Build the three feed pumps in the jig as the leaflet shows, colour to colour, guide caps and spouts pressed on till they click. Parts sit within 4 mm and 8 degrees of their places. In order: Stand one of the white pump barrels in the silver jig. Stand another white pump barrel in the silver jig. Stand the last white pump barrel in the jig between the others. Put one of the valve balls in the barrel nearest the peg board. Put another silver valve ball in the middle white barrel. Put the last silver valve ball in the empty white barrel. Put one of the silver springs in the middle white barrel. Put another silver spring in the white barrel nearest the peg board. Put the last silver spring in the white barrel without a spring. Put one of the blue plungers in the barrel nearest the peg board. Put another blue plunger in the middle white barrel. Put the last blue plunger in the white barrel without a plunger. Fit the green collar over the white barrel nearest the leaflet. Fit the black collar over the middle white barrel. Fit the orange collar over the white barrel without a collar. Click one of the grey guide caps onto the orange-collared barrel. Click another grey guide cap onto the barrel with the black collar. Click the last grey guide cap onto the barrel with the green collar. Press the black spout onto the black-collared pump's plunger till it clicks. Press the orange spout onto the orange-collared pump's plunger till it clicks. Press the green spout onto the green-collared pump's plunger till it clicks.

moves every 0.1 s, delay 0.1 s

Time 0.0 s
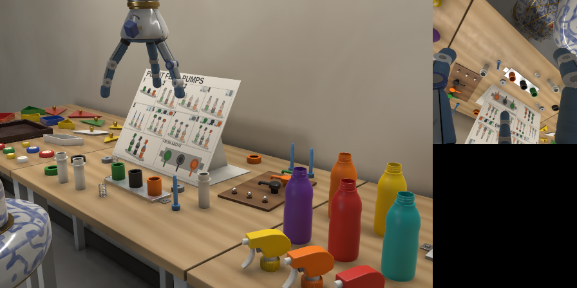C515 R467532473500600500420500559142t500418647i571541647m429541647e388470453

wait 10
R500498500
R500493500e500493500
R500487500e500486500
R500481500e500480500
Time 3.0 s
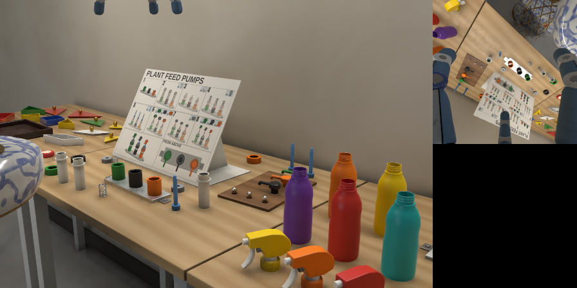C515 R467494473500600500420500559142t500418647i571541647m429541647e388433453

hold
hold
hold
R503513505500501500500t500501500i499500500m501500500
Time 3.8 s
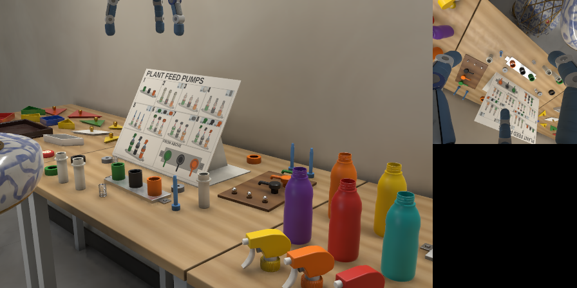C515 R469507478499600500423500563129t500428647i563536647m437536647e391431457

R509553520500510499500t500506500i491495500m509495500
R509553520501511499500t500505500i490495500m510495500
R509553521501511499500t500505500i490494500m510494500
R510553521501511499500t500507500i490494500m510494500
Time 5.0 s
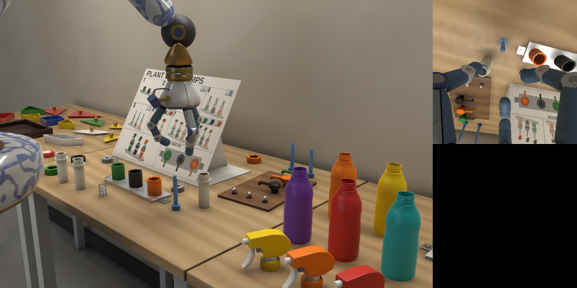C515 R480571502499600500454500589055t500458644i528516634m472516634e420453494

R501505501t500511493i496497497m504497497
R500500500500500500500t500514497i485491491m515491491
Rt500498501i499500500m501500500
Rt500498498i502502502m498502502
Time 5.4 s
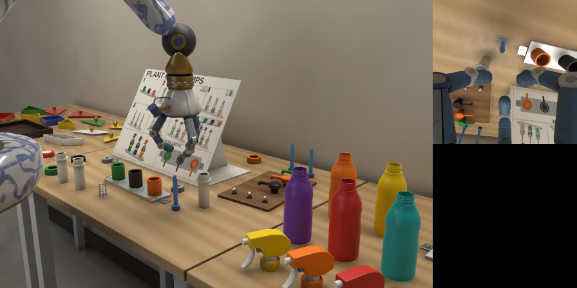C515 R481574502500600500455500589031t500474635i520511629m480511629e423455496

Rt500496498i507504504m493504504 B501500499
Rt500500497i504502501m496502501 B506503489
B516508472
B525513456
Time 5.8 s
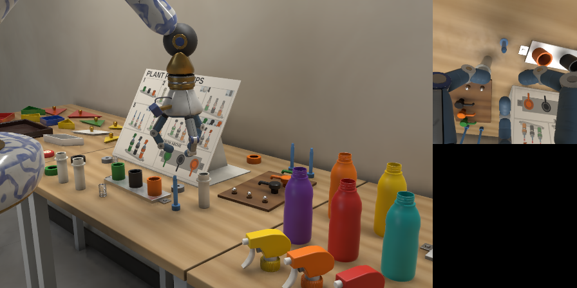C515 R482574501500600500457500590044t500470633i526515632m474515632e423455496

B528514450
B525513455
B517509469
hold
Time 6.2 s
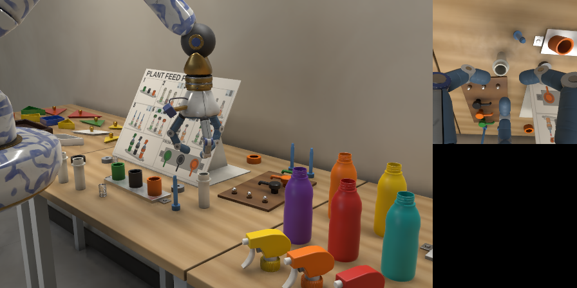C515 R491574499500600500468500595045t500470632i526515632m474515632e432455500

hold
hold
hold
hold
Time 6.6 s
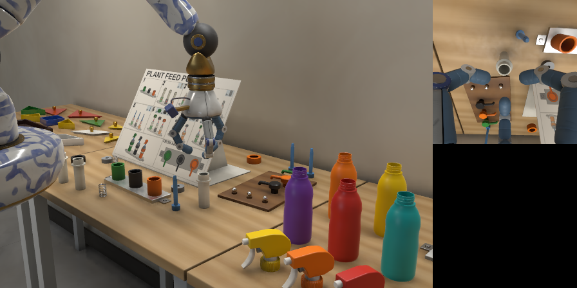C515 R492574498500600500470500596045t500470632i526515632m474515632e434455501

hold
R500509500
R501518500
R501523499
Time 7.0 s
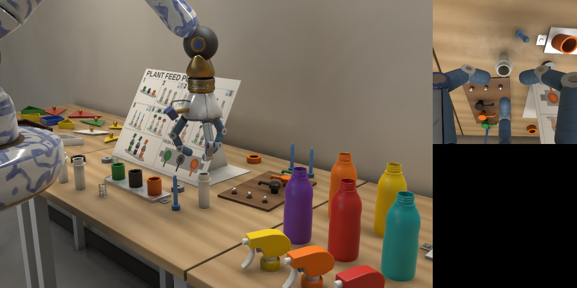C515 R492576498500600500470500595045t500470632i526515632m474515632e435456501

R501524499500501500500
R500526500
R500528500
R500525500
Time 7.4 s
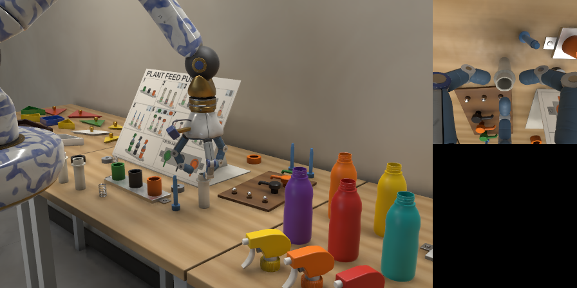C515 R493587498499600500471500596045t500470632i526515632m474515632e440462502

R500520500
R500511500
hold
hold
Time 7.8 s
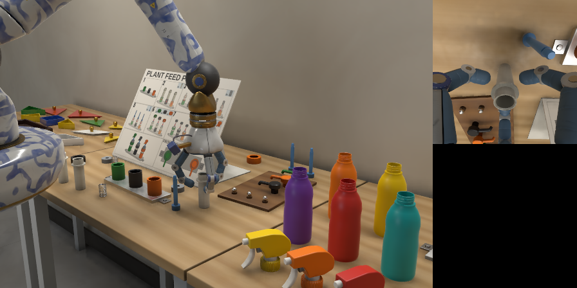C515 R493594498500600500471500596045t500470632i526515632m474515632e445467503

hold
Rt500503500i495497500m505497500
Rt500509500i491495500m509495500
Rt500506500i491495500m509495500
Rt500504500i496498500m504498500
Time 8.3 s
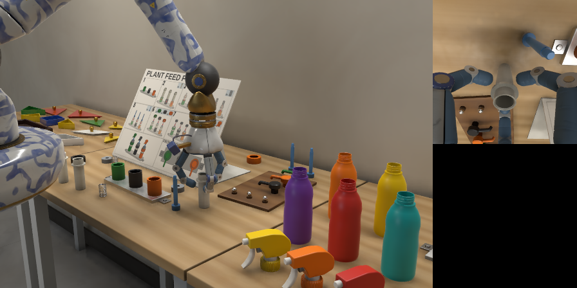C515 R493594498500600500471500596032t500475632i521512633m479512633e445466503

Rt500502500i497498500m503498500
Rt500502500
Rt500503500
Rt500501500i498499499m502499499
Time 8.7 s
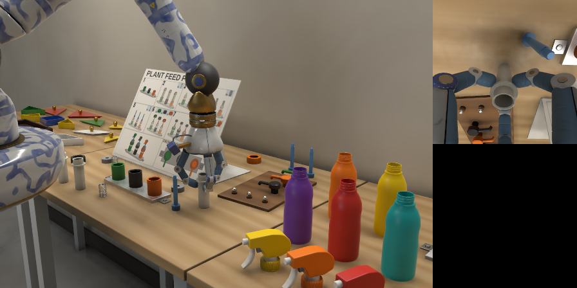C515 R493594498500600500471500596025t500478633i517510633m483510633e444466503

Rt500506496i491495494m509495494
Rt500510493i484491488m516491488
R499495500t500510493
R497486501t500509495i487493491m513493491
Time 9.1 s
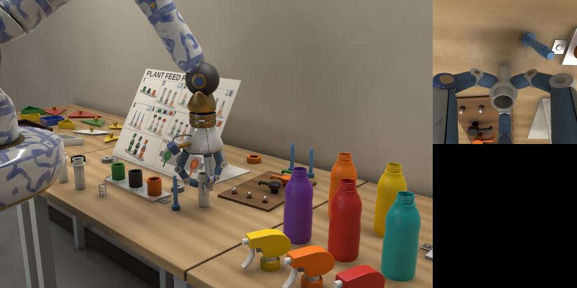C515 R493594498500600500471500596021t500480631i515509631m485509631e444466503

R488479505t500508496i488493492m512493492e482483503
R475476511500501500500t500507496i489494493m511494493e473478506
R465476517500502500500t500506497i490494494m510494494e467475507
R460476519500502500500t500505497i491495495m509495495e463474506
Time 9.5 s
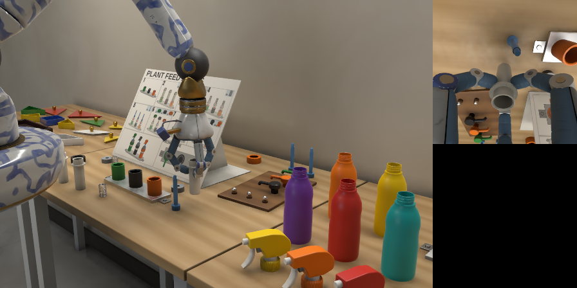C515 R486585502500600500472500596021t500480631i515509631m485509631e438460504

R458479520500502500500i492495495m508495495
R457484520500502501500t500504497i493496495m507496495
R461492518499502501500t500504498i494496496m507496496
R472502512m506496496
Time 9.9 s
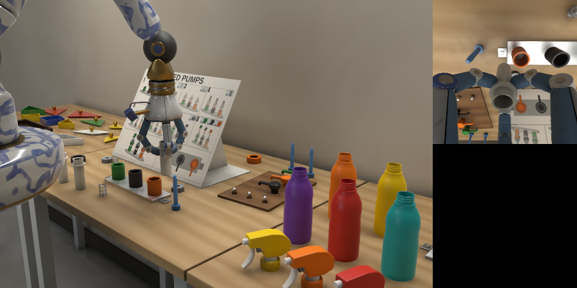C515 R468577510501600500475500597021t500479631i515508631m485509631e422450505

R484506507500501501500
R494504503
hold
R500500500
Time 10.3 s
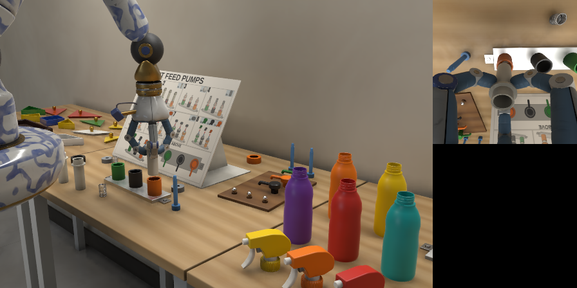C515 R462579513500600500476500597021t500479632i515508631m485508631e418448507

hold
R500503501
R501508502499500500500
R501514502498500500500
R501518501
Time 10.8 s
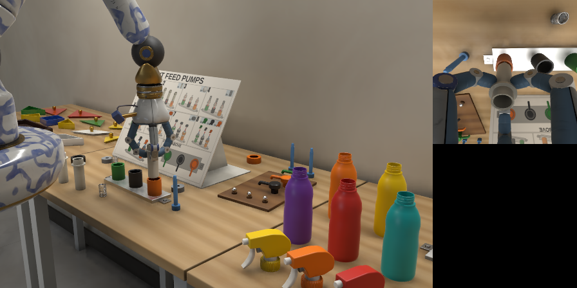C515 R462581514500600499476501597021t500479632i515508631m485508631e419450508

R500521501
R500523500
R499519500
R500509500
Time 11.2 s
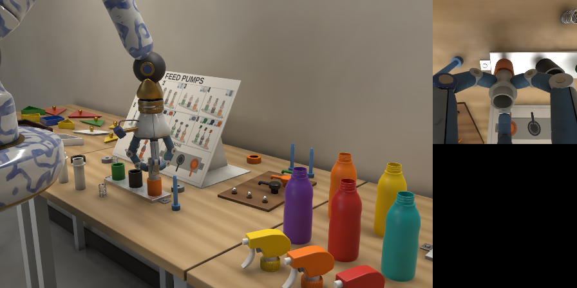C515 R462591514500600498476502597021t500479632i515508631m485508631e425455511

hold
hold
Rt500504498i496497497m505497497
R500499500t500501499i498499499m502499499
Rt500499500i501500500m499500500
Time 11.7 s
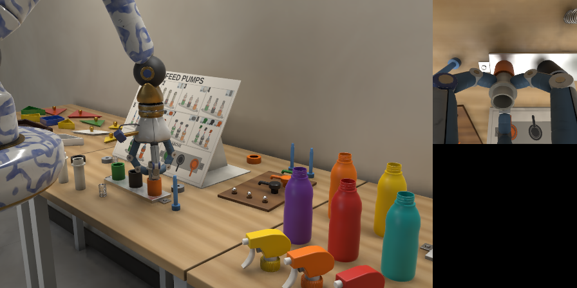C515 R463592514500600498476502597021t500479632i515508631m485508631e426457511

R500499499t500499500i501501500m499501500
Rt500498500i501501500m498501500
R500499499t500498500i502501500m498501500
Rt500494500i506503500m494503500
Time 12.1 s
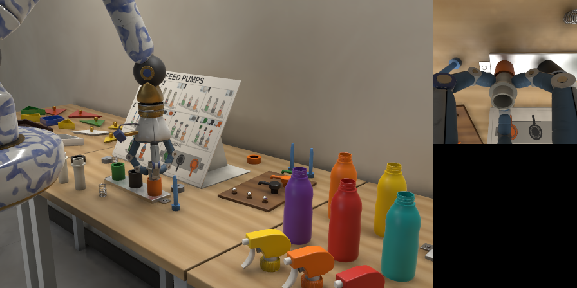C515 R463592514500600498476502597025t500477632i517509632m483510632e426456511

Rt500492500i509505500m492505500
R501500499t500495501
R501498499i505503501m495503501
R500491499e492495501
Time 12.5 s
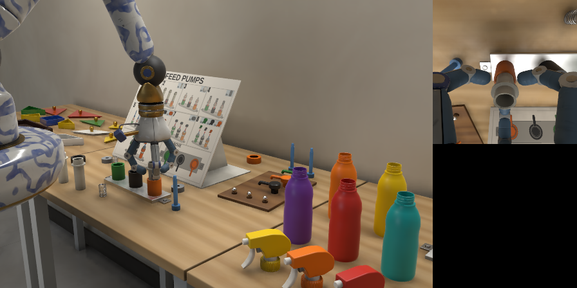C515 R463591513500600498476502597042t500470632i525514632m475514632e426456511

R499482500
R499474501
R496472502
R483478508
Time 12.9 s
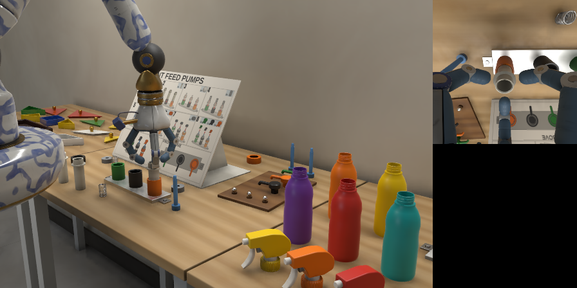C515 R462583513500600499476501597044t500470633i526515633m474515633e421452510

R468487516500501500500
R458494522
R453496525500501500500
R452496527500502500500e464494506
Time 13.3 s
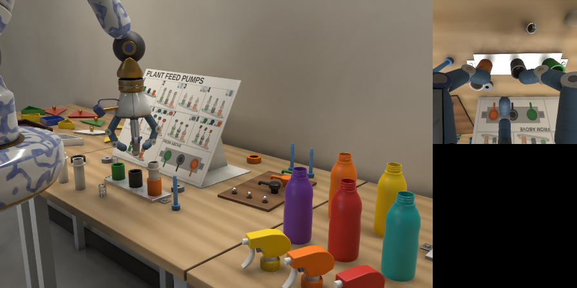C515 R448578521500600499477501597044t500470633i526515633m474515633e410446509

R452495528e464496505
R451495528500502501500e465496502
R451495527e467497500
R449497524501501501500e469498499
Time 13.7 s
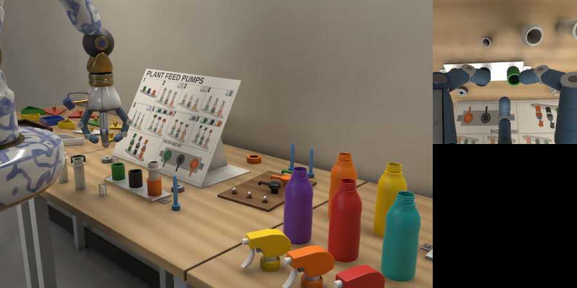C515 R431576531501600499480502598044t500470633i526515633m474515633e394444511

R448500521501502501500e470499499
R447506515
R450511511501501501500
R460515506501501501500
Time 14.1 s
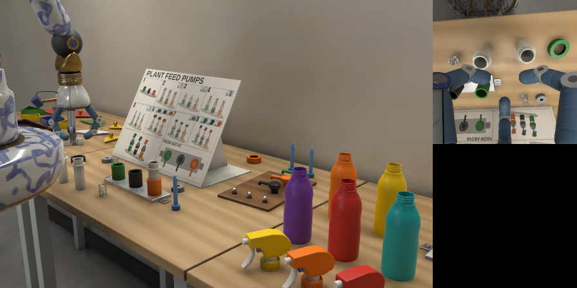C515 R407577541500600499482501598044t500470633i526515633m474515633e381444511

R473515502
R487510501
hold
hold
